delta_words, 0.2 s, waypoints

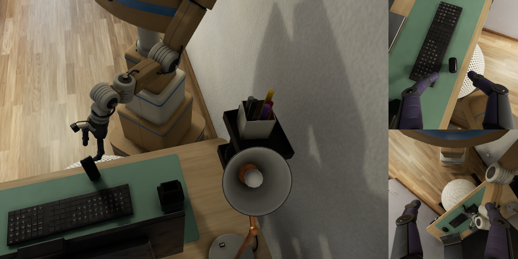R -290 528 859, 0 100 0, 87 0 -50, 126, tips 0 -74 146, 0 74 147. L -317 918 527, -34 90 -27, -61 0 79, 57, tips 0 37 146, 0 -36 147. Camera 1106, 4 83 56, 100 -4 0

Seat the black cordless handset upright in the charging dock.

R right 0 tipaway 0 L left 4 down 14 near 4 tipaway 0 close 5t500496500i500503500
